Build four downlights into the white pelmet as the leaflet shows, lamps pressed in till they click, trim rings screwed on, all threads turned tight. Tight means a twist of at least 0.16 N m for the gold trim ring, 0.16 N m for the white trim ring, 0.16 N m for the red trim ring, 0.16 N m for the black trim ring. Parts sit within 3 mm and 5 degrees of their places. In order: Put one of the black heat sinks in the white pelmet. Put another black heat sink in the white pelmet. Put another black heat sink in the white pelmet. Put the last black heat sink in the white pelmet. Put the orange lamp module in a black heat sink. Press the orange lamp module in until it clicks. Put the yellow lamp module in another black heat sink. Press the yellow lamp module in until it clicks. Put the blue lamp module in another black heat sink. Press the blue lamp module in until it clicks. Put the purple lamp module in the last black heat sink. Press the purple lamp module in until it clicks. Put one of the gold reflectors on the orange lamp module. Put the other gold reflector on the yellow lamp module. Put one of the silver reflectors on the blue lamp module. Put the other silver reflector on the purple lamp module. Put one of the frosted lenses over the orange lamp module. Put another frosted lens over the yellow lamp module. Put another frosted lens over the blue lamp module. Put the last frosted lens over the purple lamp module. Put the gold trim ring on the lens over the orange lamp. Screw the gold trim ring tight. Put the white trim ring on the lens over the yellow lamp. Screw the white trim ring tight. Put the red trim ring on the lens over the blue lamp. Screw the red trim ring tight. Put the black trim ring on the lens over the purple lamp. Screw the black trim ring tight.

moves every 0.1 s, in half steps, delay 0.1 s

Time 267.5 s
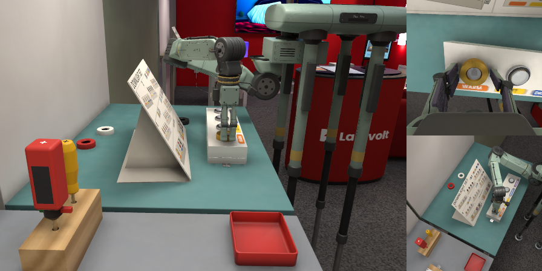C520 R520586490500600500479500598067e476538568

R500500500501408501500e497514491
R500500500501406501500e500498497
R501500499500406500500e500502497
R501500499500406500500e501490504
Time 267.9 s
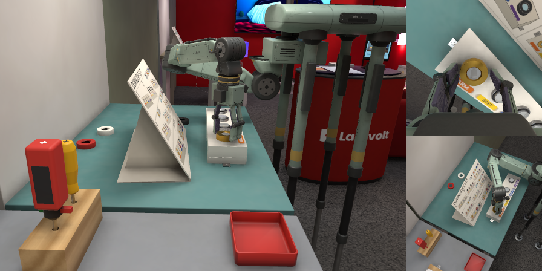C520 R520586490500600500423500564067e475542566

R500500500500404500500e500500500
R500498500500408500485
R500500500500432500500e500504497
R499500499500458500500e505478506
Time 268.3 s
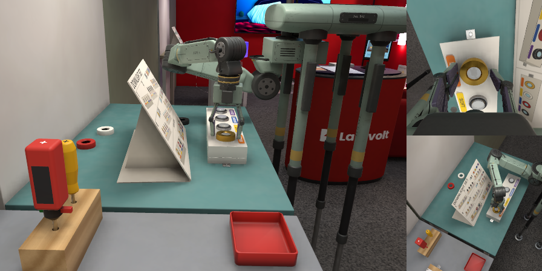C520 R521586490500600500400500502067e475543566

R500500500500482500500
R500500500500494500500
hold
R500500503500498500492
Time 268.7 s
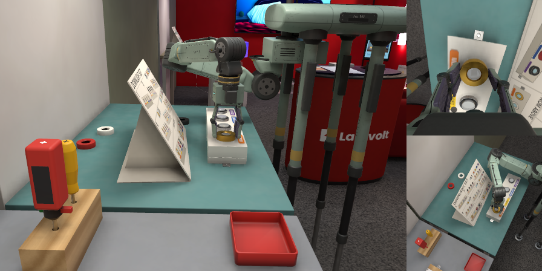C520 R520586490500600500401500483058e475540566

hold
hold
R499500501500514500500
R499500501500524500500
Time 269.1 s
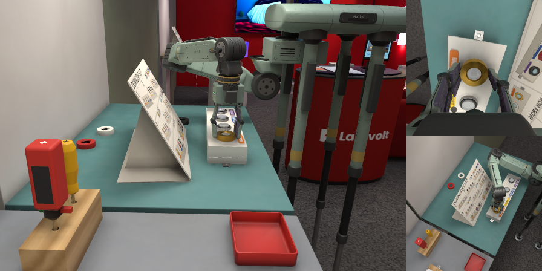C520 R520586490500600500402500482058e475541567

R499500501500522500500
hold
hold
R500500503500504500514
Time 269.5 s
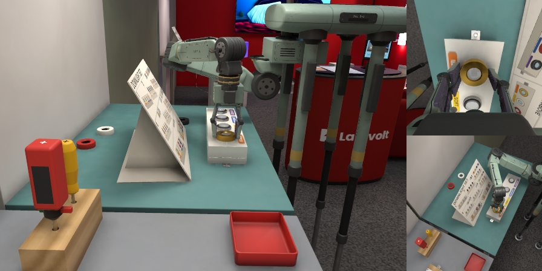C520 R520586490500600500400500493058e475540567

hold
hold
hold
hold
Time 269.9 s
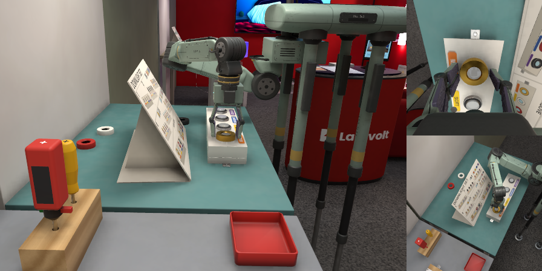C520 R520586490500600500400500495069e475540567

hold
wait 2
R497484506e504486507
R491470514500504500500
R477470537500512500500
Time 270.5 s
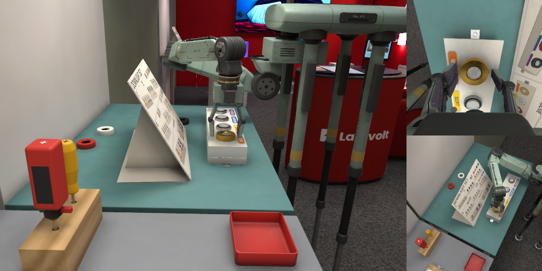C520 R520585490500600500400500495072e476539568

R467480561501518499500
R455486580500524500500
R448488591500528500500e506504612
R444488598501530501500e513506619
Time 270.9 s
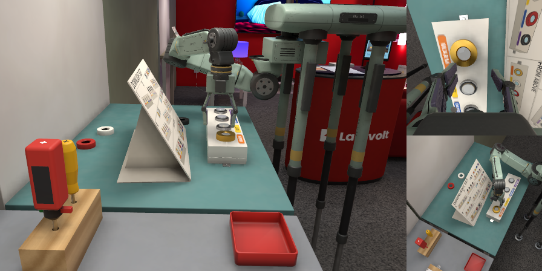C520 R514580501500600499400500507072e475538581

R444488598503530500500e522504618
R445488597501528499500e541484623
R445488597501528499500e551482619
R447488596503530500500e548498608
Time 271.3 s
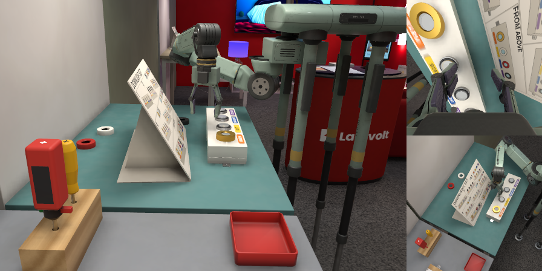C520 R502577522500600499404500527072e480538607

R447490596503530500503e554502600
R445488597501530501500e564496596
R445486600501530501500e580480595
R444488596503528500500e575482578
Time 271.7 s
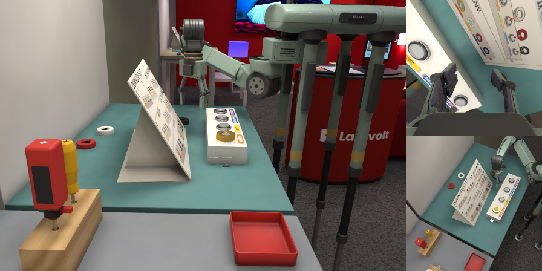C520 R491575542500600499412500547075e492537629

R439492590501530499500e560500562
R430498584500532500500e544516547
R421506573501532501500e541494533
R410514559501532501500e532474514
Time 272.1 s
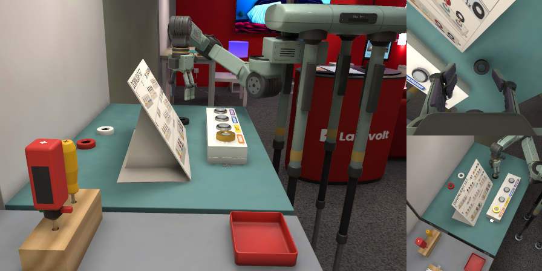C520 R478573561500600499424501565075e505537643

R401522540501534501500e507478496
R395530519501532501500
R394536500501530501500
R397536481501530501500
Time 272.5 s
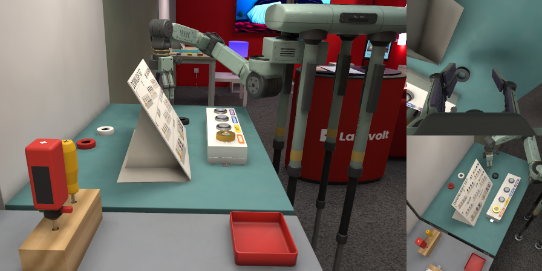C520 R458577570501600500442501581075e507535644

R398534466501532501500e441504443
R400530451500532503500e438500430
R406526440501530504500e433518425
R415522423501530504500e431522414
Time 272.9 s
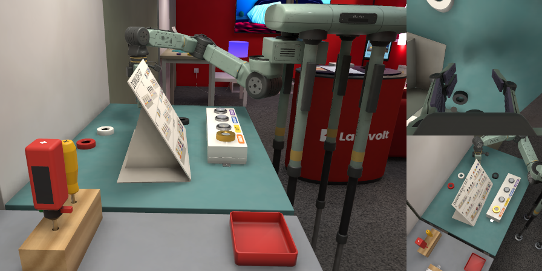C520 R438584565501600500461501592075e495536633

R425518414500530503500e438514407
R436512404500530503500e447506402
R447508402500530503500e454504401
R462506409500524503500e465500410
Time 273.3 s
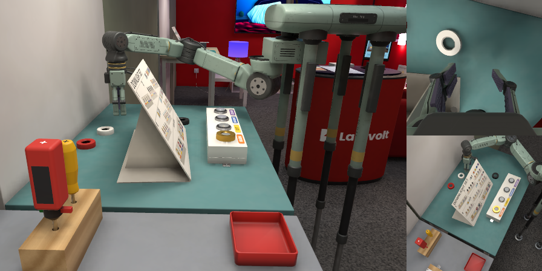C520 R422587549501600500482500598075e482539614

R477502428500518503500
R488500451500512503500
R494500470
R498502486499502501500
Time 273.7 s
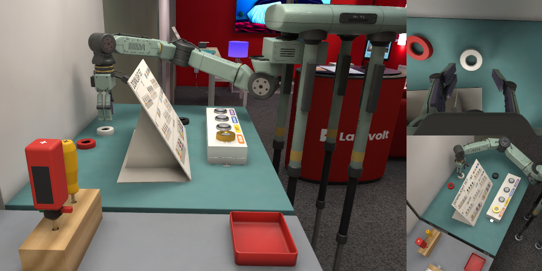C520 R416588535501600500496500600075e477540599

hold
hold
hold
hold
R494518500
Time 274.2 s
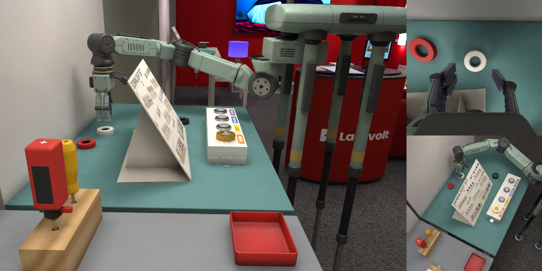C520 R416588533500600500497500600075e477540598

R486538499
R484550501
R489546500
R494530500
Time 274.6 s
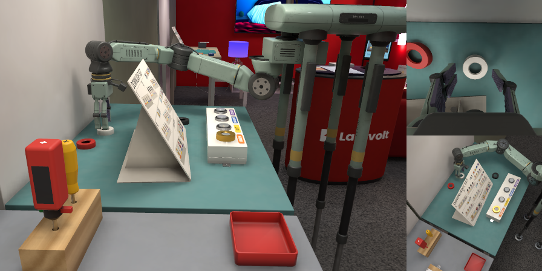C520 R413596533500600500497500600075e476544598

R499516499
hold
hold
R500500503
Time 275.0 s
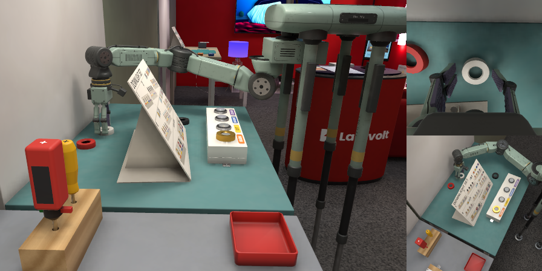C520 R413599533500600500497500600075e475546598

R500500503500500500478
R500500500
hold
hold
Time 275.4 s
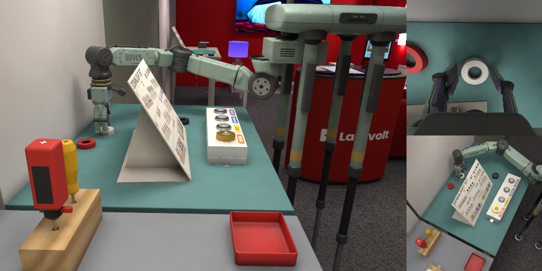C520 R413599533500600500497500600066e475546598

hold
hold
hold
R500504500500502500493
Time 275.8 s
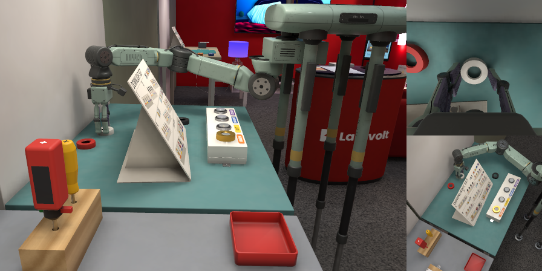C520 R413598533500600500497500600058e475546598

hold
R500504500500500500500
hold
hold
R501488504500498500500e503484500
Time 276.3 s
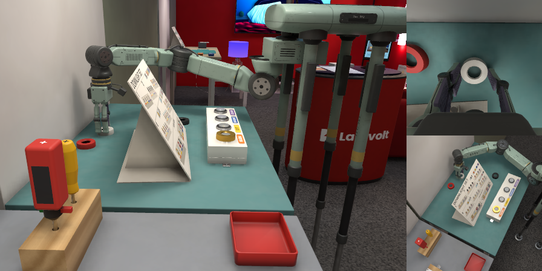C520 R413598533500600500498500600056e475546598

R507470510500496500500
R520460530500488500500
R531466548500480500500
R521480538500484500500
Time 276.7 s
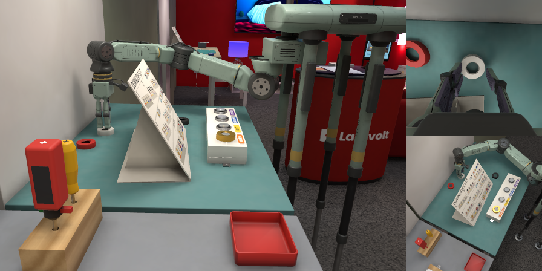C520 R415593535500600500493500600051e477542601

hold
hold
R500502497501500499503
R500500500501500499503
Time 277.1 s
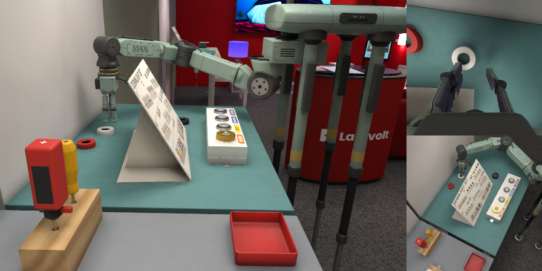C520 R418591540499600500486500599051e479541606

hold
hold
R497496494500504500507
R492492488500510500518
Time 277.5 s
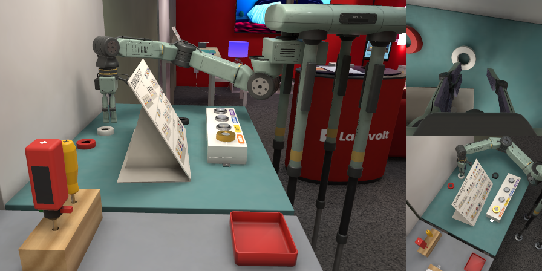C520 R418591540500600501486499599054e479541605

R489490483500514500500
R489490483500516500511
R492490486499512501500
R496494493
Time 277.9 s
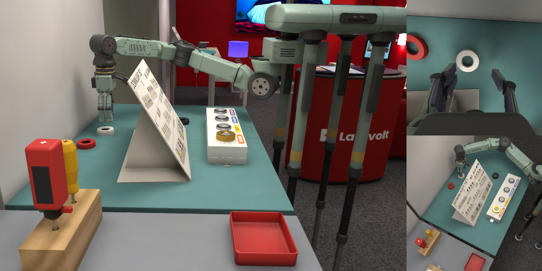C520 R416589537500600501495499600075e478541601

R497498497
R499500499500500500500
hold
hold
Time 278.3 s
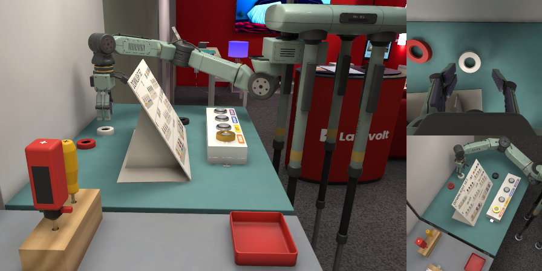C520 R415588536500600500497500600075e477541600

hold
R497512494
R493526490
R489542485
R489548485
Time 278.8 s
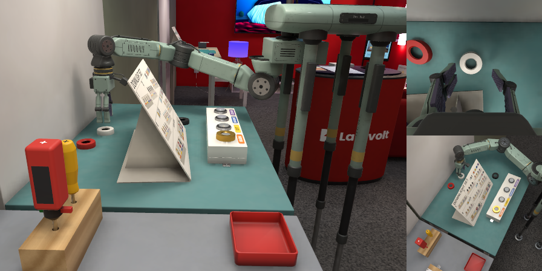C520 R415591535500600500497500600075e477542600

R493542490e495516494
R497528497
R500516500
R501510501
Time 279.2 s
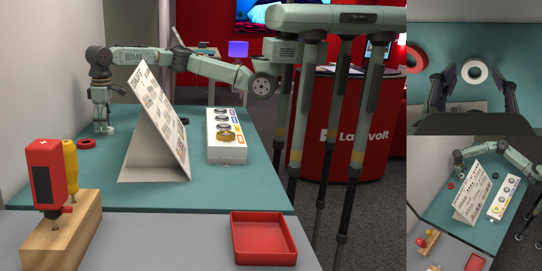C520 R413599533500600500497500600075e475545598

R500504500
hold
hold
R500500500500500500478
hold
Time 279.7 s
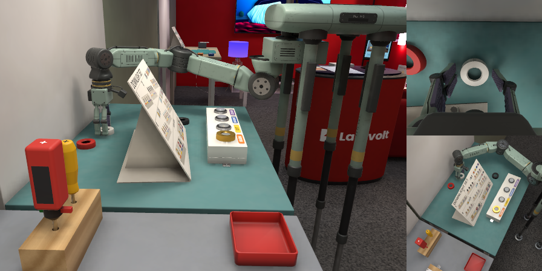C520 R413600533500600500498500600075e475546598

hold
hold
hold
hold
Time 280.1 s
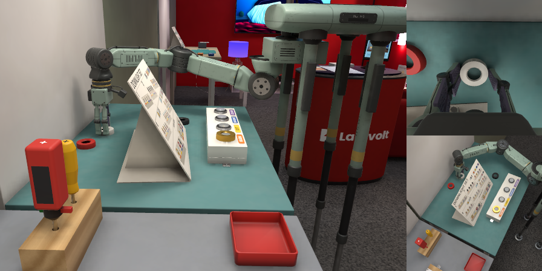C520 R413600533500600500498500600059e475546598

hold
R500500500500500500492
hold
hold
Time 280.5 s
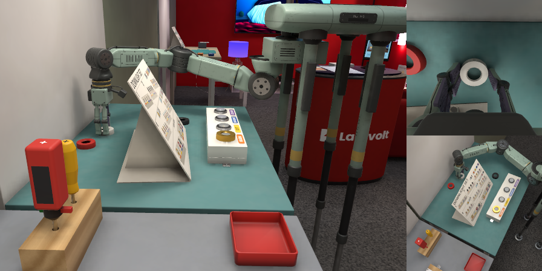C520 R413600533500600500498500600058e475546598

R503484503
R505466509500496500500
R517456530500486500500
R529462552499478499500e522480556
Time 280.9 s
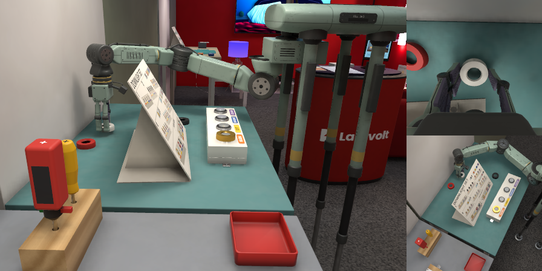C520 R414596534500600500495500600058e476545599

R541466574499470499500e531480578
R551468581500464497500e539480584
R561470580501460499500
R569472572501460499500
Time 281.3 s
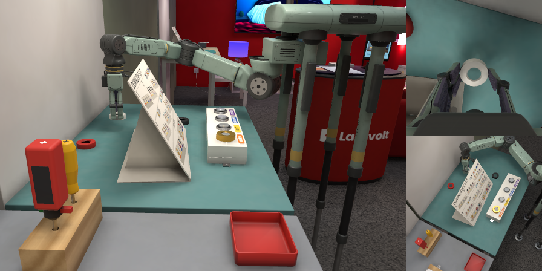C520 R423589549500600500473500596058e482541614

R578474567500460497500
R586476560500460497500e555494577
R589478554500460497500e557494570
R590480547501460499500e557498564
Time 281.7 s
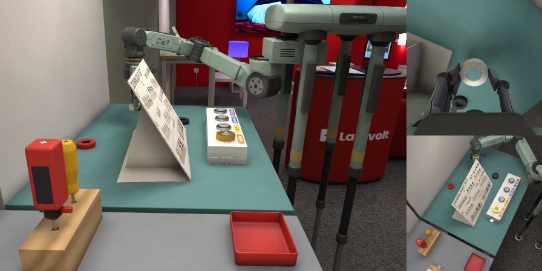C520 R439583562499600500447500585058e492539631

R593480539500460497500e553502557
R590482526500462497500e545504546
R587482512500462497500e536504532
R586484496500460497500e527502524
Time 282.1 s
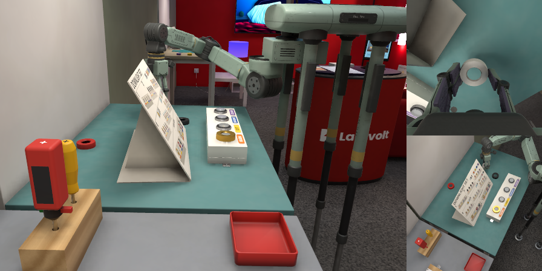C520 R458579569499600500426499567058e504539643

R584484479500460497500e525476509
R581484466500460497500e517464498
R578484449500460497500e498470486
R576486435499460499500e477482472
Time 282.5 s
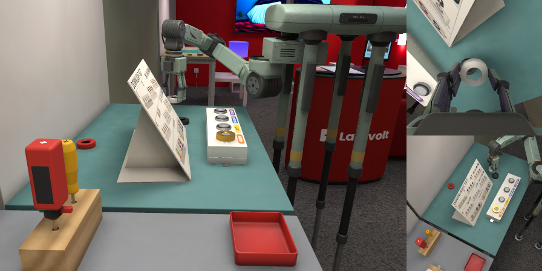C520 R475576565499600500410499544058e509535646

R574490423499460499500e462486459
R572492419499460499500e455484449
R571494418499460499500e443494438
R571496418499460499500e438498430
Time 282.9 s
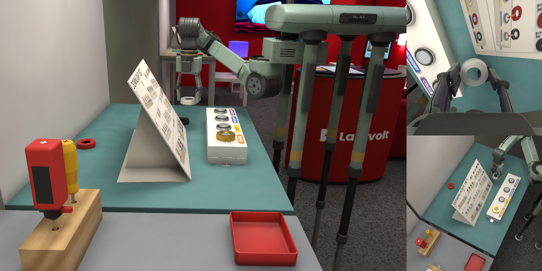C520 R490574549500600500401499516058e503532639

R570502419499460499500e443492424
R568504418499460499500
R568508418499460499500
R567512416499462499500
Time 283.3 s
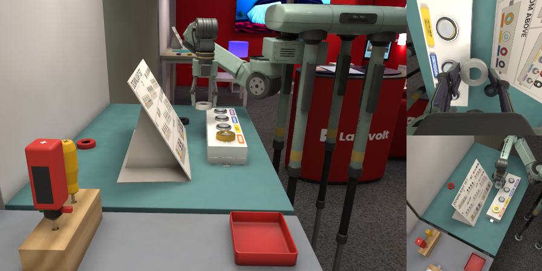C520 R504574533500600500401500488058e491529623

R565516418499462499500e454498392
R564516416499462499500e459502385
R555514430499468499500e464516394
R540510446500476500500e469526414
